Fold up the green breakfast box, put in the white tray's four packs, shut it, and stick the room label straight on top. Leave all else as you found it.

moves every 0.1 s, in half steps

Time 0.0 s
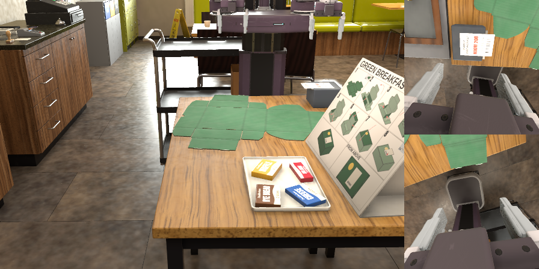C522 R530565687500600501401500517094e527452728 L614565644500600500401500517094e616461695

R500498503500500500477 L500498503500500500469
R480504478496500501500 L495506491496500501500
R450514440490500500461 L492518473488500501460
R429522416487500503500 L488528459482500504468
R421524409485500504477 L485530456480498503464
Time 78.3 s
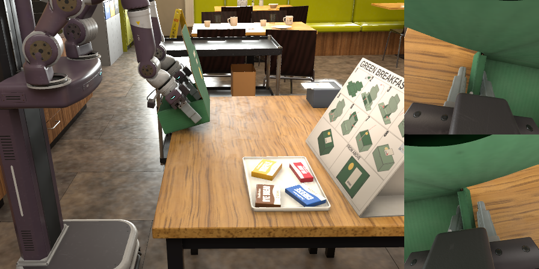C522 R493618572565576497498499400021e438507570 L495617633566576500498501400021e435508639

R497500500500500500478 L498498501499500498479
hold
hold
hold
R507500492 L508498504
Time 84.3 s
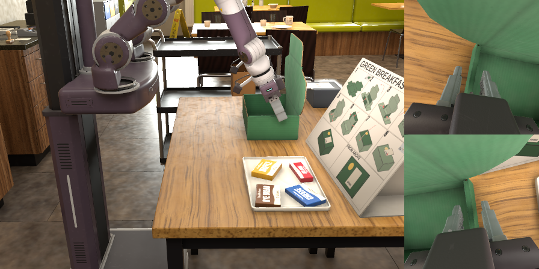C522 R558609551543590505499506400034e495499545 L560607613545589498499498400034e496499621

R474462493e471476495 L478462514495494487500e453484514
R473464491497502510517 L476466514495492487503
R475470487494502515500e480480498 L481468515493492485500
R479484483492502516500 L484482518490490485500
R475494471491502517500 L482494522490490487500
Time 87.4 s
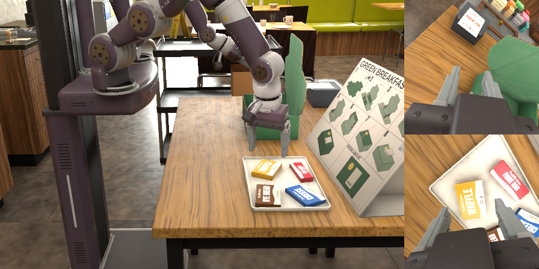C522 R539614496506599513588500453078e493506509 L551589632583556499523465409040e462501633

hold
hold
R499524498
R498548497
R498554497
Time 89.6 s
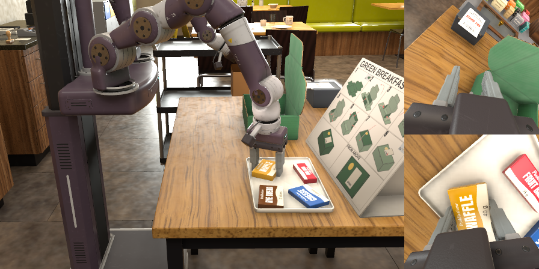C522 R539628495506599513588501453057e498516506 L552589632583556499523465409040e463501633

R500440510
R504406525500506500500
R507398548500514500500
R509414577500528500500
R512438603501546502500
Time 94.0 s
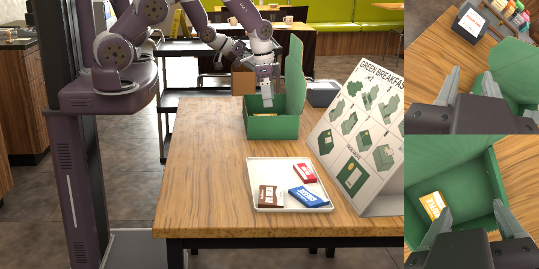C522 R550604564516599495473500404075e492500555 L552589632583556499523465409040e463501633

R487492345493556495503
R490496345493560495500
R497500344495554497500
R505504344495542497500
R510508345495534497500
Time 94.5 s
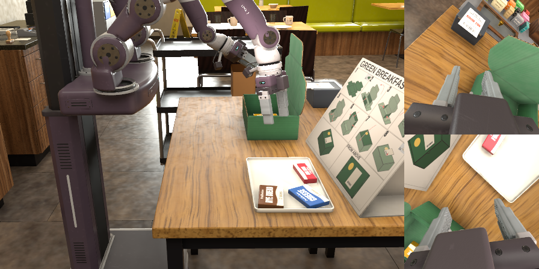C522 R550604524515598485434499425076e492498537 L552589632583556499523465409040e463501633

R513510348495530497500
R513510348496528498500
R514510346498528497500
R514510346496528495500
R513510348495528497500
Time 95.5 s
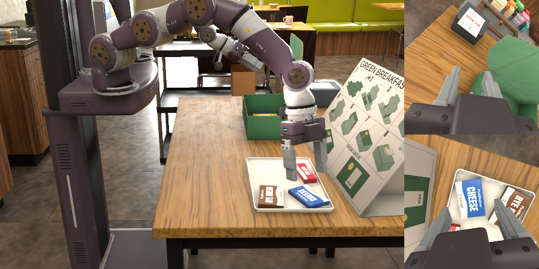C522 R557615462510597478410500457076e499521503 L552589632583556499523465409040e463501633

hold
hold
R501530502500502500494
R502562503500504500493
R501568504500504500500
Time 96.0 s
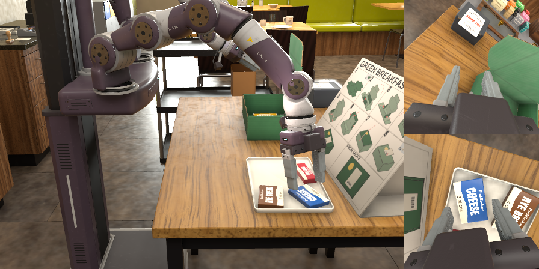C522 R557623463510597477409500459069e501525503 L552589632583556499523465409040e463501633

R500552503
R498526501499502498500
hold
R497498502
hold
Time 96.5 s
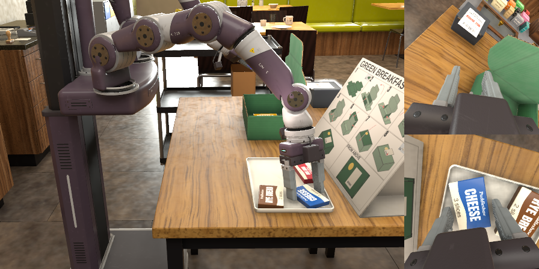C522 R557628463510597477408500460069e502530502 L551589632583556499523465409040e463501633

hold
R498498501500500500479
hold
hold
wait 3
R498496501500500500490
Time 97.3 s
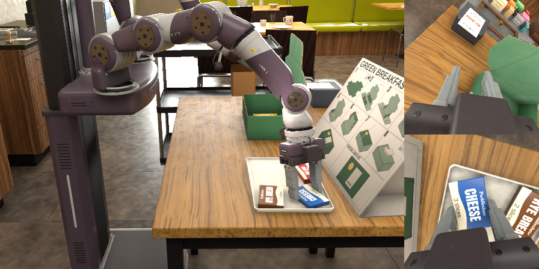C522 R557628463510597477408500460055e502530502 L552589632583556499523465409040e463501633

R498490501
R495454507
R488416517500498500500
R482400542500494500500
R480408569500488500500
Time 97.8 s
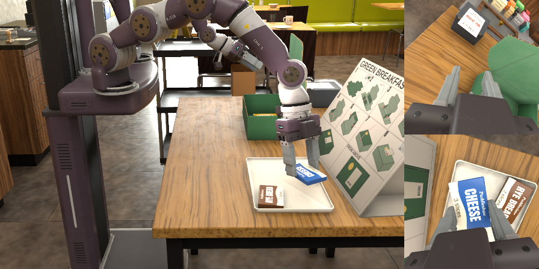C522 R555612468512596477410501457055e499517506 L551589632583556499523465409040e463501633

R482436600498476501500
R483462625500468503500
R486478638501462502500
R487480642501462502500
R484482642501462502500
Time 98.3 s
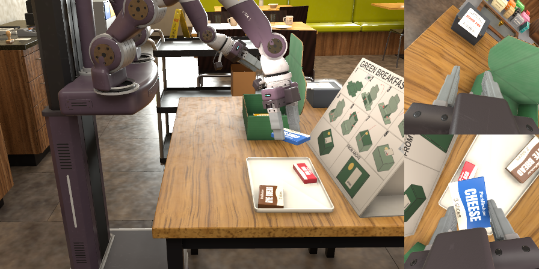C522 R551604502518596480427499432055e493501523 L552589632583556499523465409040e463501633

R484480642503460500500
R486482644504460502500
R486482644501458502500
R486486644501454502500
R488492644503448500500
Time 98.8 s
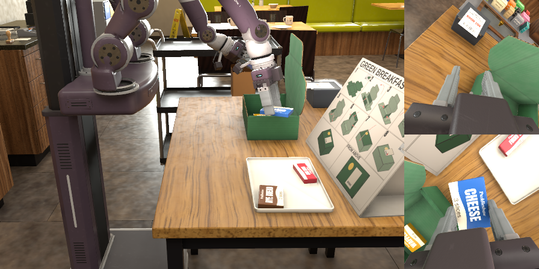C522 R548600538524596488458499409055e487493540 L552589632583556499523465409040e463501633

R490498643503442500500
R493508637503440500500
R500538614503454500500
R509572587503472500500
R511600553502486499500
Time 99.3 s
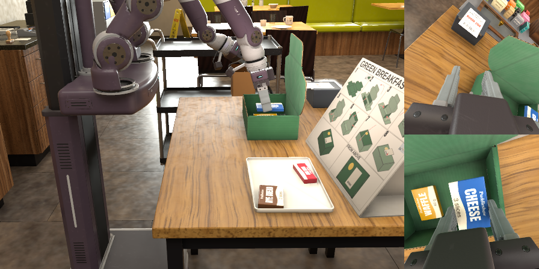C522 R548607566525597498494499400055e490499554 L551589633583556499523465409040e463501633

R505610526
R499592511
R497566502
R496536501
R497512500
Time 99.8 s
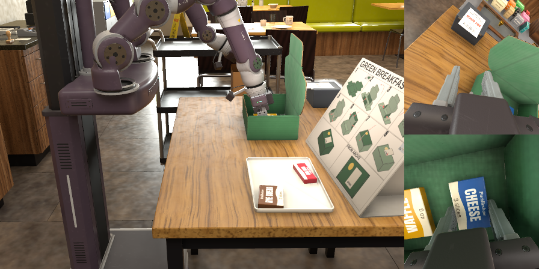C522 R549628570526597499497500400055e499513559 L551589632583556499523465409040e463501633

hold
hold
R499502498500500500515
hold
hold
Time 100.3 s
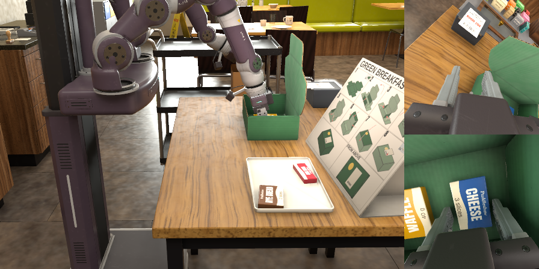C522 R549628570526597499497500400070e499513559 L551589633583556499523465409040e463501633

hold
R499470498
R498416497
R495384484500510500500
R489390463500528500500
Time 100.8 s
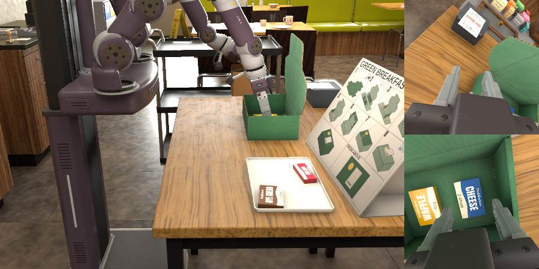C522 R549612567526596498491500400070e493503557 L552589633583556499523465409040e463501633

R489422435501548502493
R492456409500564503500
R499480394500574503492
R505492389498578501500
R512498386497572500500
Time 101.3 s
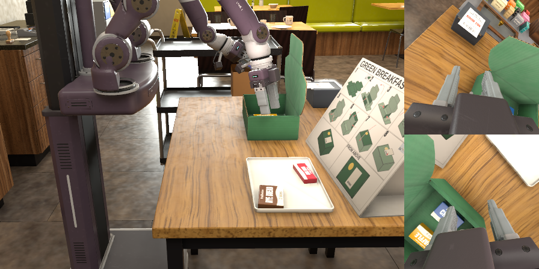C522 R548603546521597486441500419055e489497547 L552589632583556499523465409040e463501633

R519504378497564500500
R527510372500558500500 L497498500
R533514367500554500500
R536516365497552500500
R536514365497550500500
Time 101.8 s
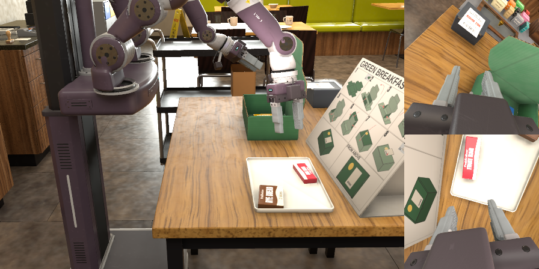C522 R557607509508597477407499464055e498505532 L551589632583556499523465409040e463501633

R534522374499546498500
R527540392498540497500
R518540425496528498500
R508522465
R501504492499504498500
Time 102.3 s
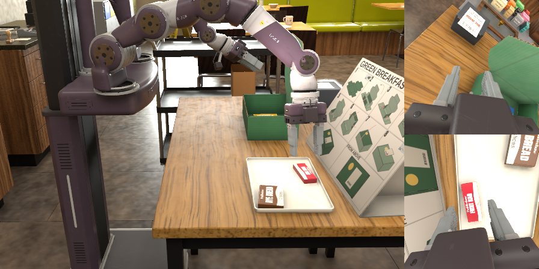C522 R562614490502597475401499488055e505520520 L552589632583556499523465409040e462501633

hold
hold
R499526498506500501500
R499554498511500501500
R497558500510500500500
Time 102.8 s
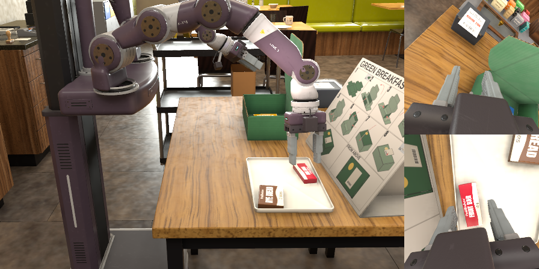C522 R562622489501598480401499489055e506525518 L551589632583556499523465409040e462501633

R497544500504500499495
R492522499502500499500
R487506500502500499485
R487498500
R487500500
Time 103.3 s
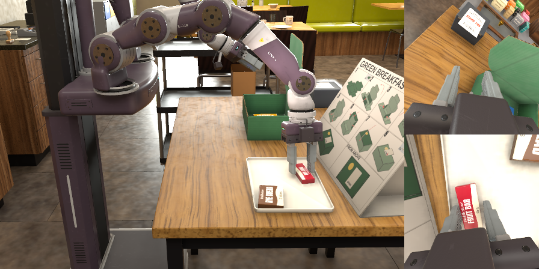C522 R560626489502598481401500489040e506527516 L551589632583556499523465409040e462501633

R492506499
R496512501
hold
R498500501
hold
R497498500500500500486
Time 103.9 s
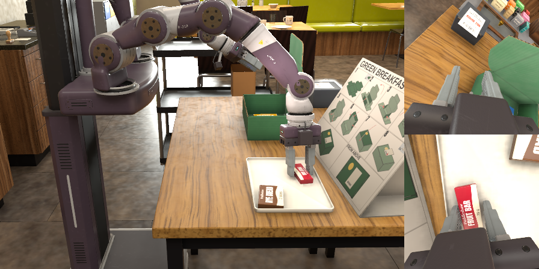C522 R559628489502598481401500489040e506528516 L551589632583556499523465409040e462501633

hold
hold
R498498501
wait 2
R498498501500500500490
R497492502
R493458508
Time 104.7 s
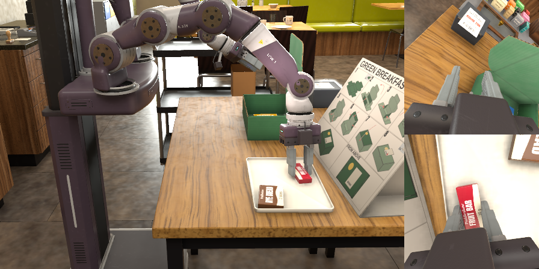C522 R559627489502598481401500489033e506528516 L552589632583556499523465409040e462501633

R488420514500498500500
R482402535500490500500
R474406558500478500500
R474428589498458501500
R475454614500440503500
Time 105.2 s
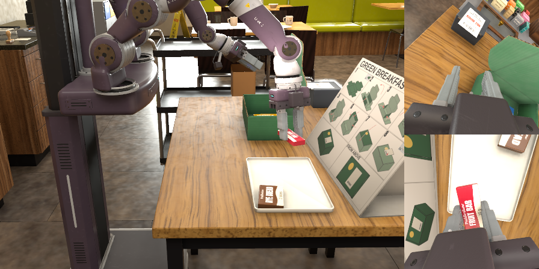C522 R554606504507598481406500467033e498508524 L551589632583556499523465409040e463501633

R475468627500430503500
R474472632501426502500
R477474633501424502500
R480478633501424502500
R488484634501422502500
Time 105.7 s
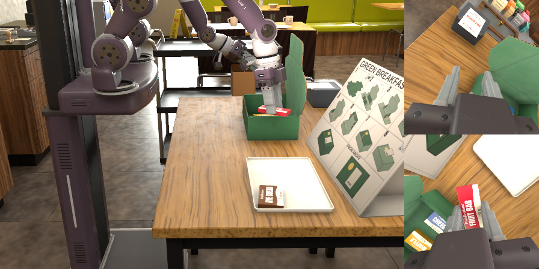C522 R549600538517598489447499415033e489496540 L551589632583556499523465409040e463501633

R497492635504422502500
R503500637503428500500
R506506637503440500500
R507512635503462500500
R508520631503482500500
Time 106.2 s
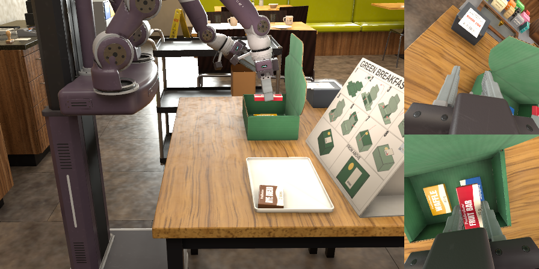C522 R550601570519598498494499400033e489499555 L551589632583556499523465409040e463501633

R509532625502492499500
R508544611
R506568576
R503586543
R499580518
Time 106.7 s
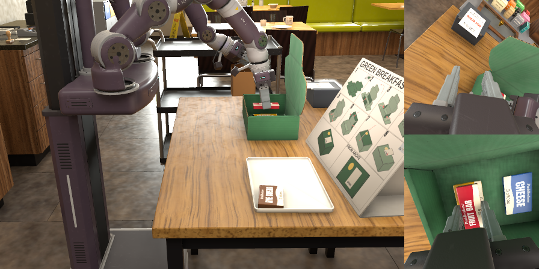C522 R553618594518598499497499400033e495514570 L551589633583556499523465409040e463501633

R498560507502500499500
R497532500
R499510498
hold
hold
R497498500500500500515
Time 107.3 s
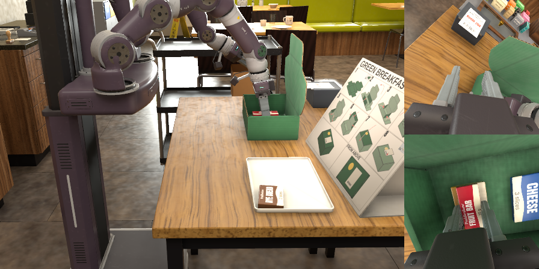C522 R553624594519598499497500400033e497519571 L551589633583556499523465409040e463501633

hold
hold
hold
R499470493500502500500
R498416484500504500500
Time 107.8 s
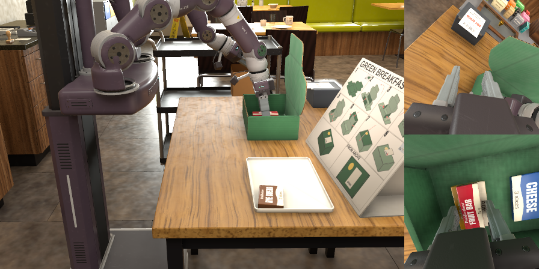C522 R553622594519598499496500400048e497518571 L552589633583556499523465409040e463501633

R494396454502512499500
R491418411501524502500
R488450375501536502504
R486470359500548503500
R479484359500560503516
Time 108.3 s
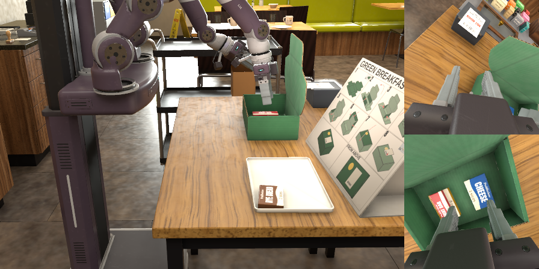C522 R551604570518598496471501404052e491501557 L551589632583556499523465409040e463501633

R473492366500574503500
R472494370501582502513
R470498368501580502500
R473502361500572503500
R478506355500560503500
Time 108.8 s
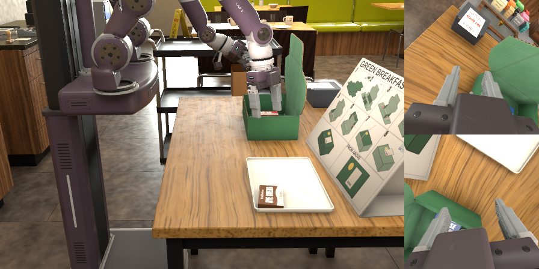C522 R544603536511599488418502443078e489497541 L551589632583556499523465409040e463501633

R480508348500552503500
R480510345500548503500
R482512344498546501500
R482512344498544501500
R482510344498544501500
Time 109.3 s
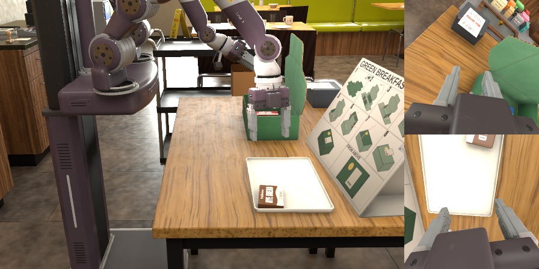C522 R540606496503599487401500483078e490501520 L551589632583556499523465409040e463501633

R480510345498544501500
R482520354497542500500
R484538373497536500500
R489538412497524500500
R494520459497512500500
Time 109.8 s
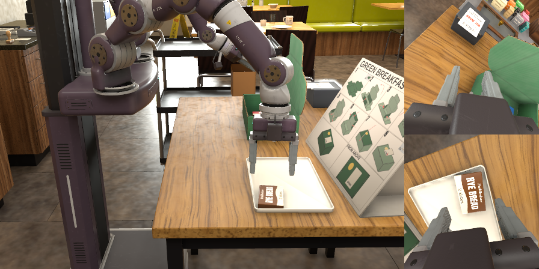C522 R536614462497599487401499517078e492514500 L551589632583556499523465409040e463501633

hold
hold
R498498501
R499514498
R502542496500498500500
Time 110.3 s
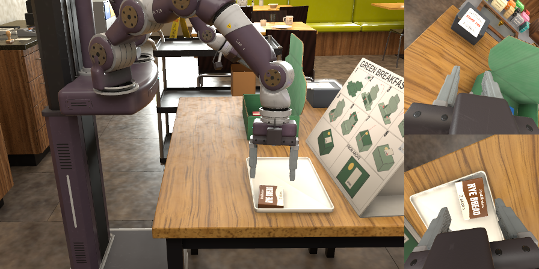C522 R536615461497599486402500518078e492516499 L551589632583556499523465409040e463501633

R505558496
R503552498
R503534500499500498496
R506512501
R510500500500500500490
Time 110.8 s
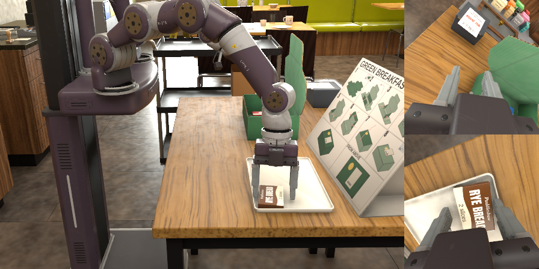C522 R537627460497599486402500518074e495524497 L551589632583556499523465409040e463501633

R510498500
R507504499
R504510499
R500510500
hold
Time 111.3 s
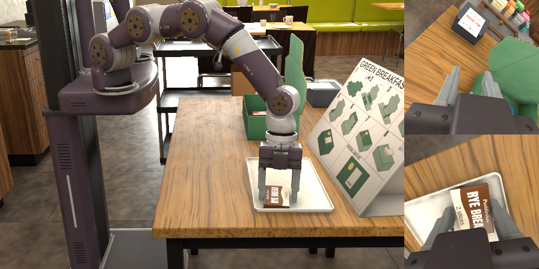C522 R539628459497599487402499518064e496527497 L551589632583556499523465409040e463501633

hold
hold
R500498503499500498486
hold
hold
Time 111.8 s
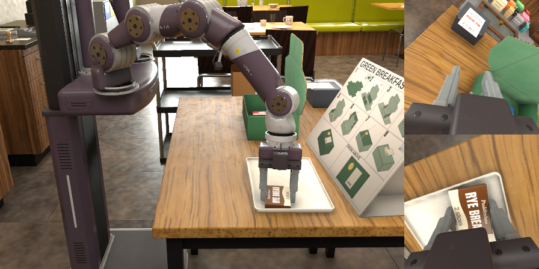C522 R539629460497599486402500518057e496527497 L551589632583556499523465409040e463501633

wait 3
R498498501500500500490
R498490501
R499452508
R502410519500498500500
R503398546500490500500
R505410575500478500500
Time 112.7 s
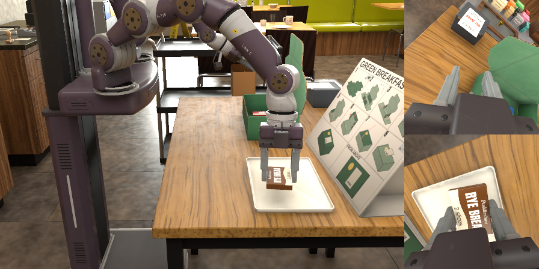C522 R540615464498599486401500514057e494516502 L551589632583556499523465409040e463501633

R508438608501462502500
R510462632501450502500
R510476642501444502500
R510480645501442502500
R508480646503440500500
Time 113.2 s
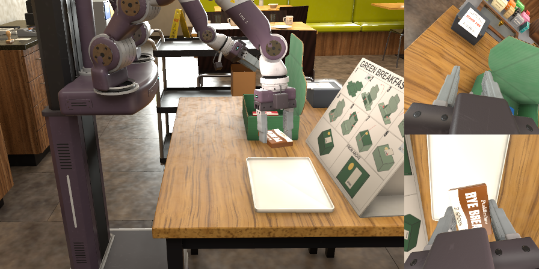C522 R543604496504599485404500471057e491502521 L552589632583556499523465409040e463501633

R509480648503440500500
R508480646503440500500
R508482646503440500500
R511486641503434500500
R512490635501428502500
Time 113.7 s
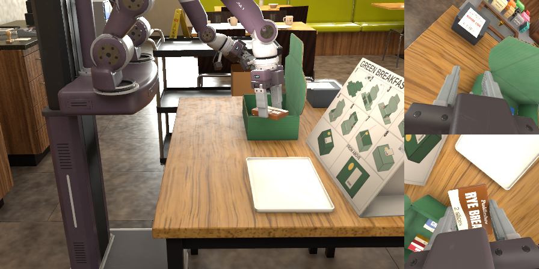C522 R546600534511599490434500425057e488496539 L551589632583556499523465409040e463501633

R514494629501420502500
R515500623502418499500
R516522612502430499500
R517548596502448499500
R513582566503470500500
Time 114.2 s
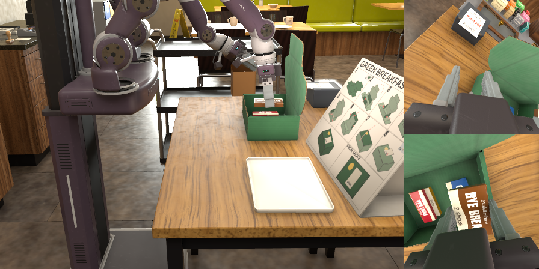C522 R550605564513599498492499400057e492502552 L551589633583556499523465409040e463501633

R508604537
R502596516
R499570506
R498536501
hold
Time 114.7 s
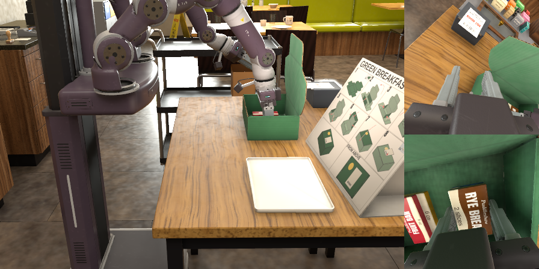C522 R552625569513599500497500400057e500516557 L551589632583556499523465409040e462501633

R497500500
hold
R499498498500500500515
hold
hold
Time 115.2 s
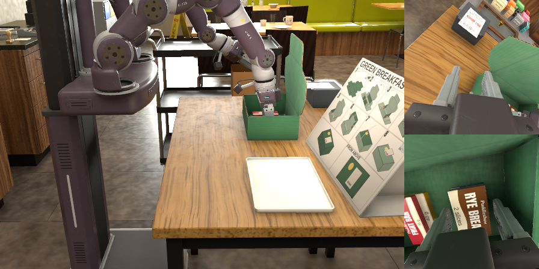C522 R552625569513599500497500400072e500516557 L551589632583556499523465409040e463501633

hold
R497490500
R493446501502500499500
R488398497503500498486
R482380481506502488500
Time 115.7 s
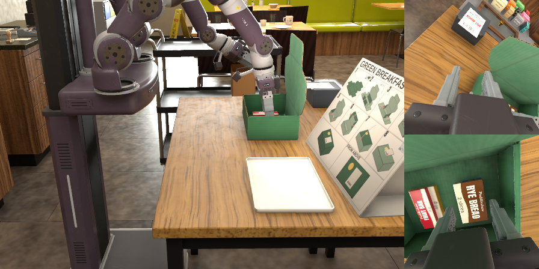C522 R551615569515599501497501400060e495508555 L552589633583556499523465409040e463501633

R483388462510504477479
R486412437513512462500
R491436418515520448500
R493460407513528442500
R495472402513534442500
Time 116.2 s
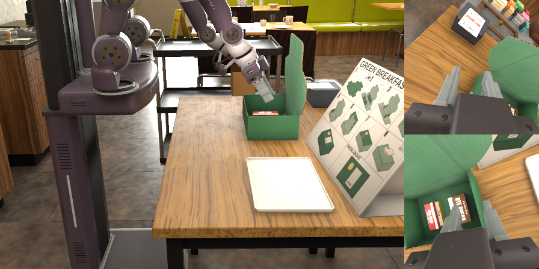C522 R548594553551586506486516402039e476490543 L551589632583556499523465409040e463501633

R496478401514534443500
R497480406511528446500 L501496502502502499500
R505478425505508458500e501512482 L511488507506524498500e518488516
R511476446499484470500 L520478512512546496500
R520476464494460482500 L524476514515560496500
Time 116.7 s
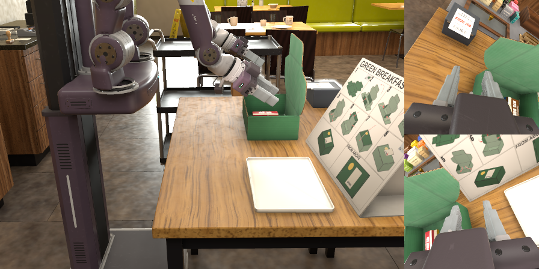C522 R549588531582556509489531406039e473492532 L555586634582555484501470405040e466499636

R524476476488444491500 L524476514515566496500
R524472479483434495500 L522476516515568496500
R524472479482430496500 L521476517515566496500
R521474478482430496500 L519474518515566496500
R520476477482430496500 L518474519516568495500
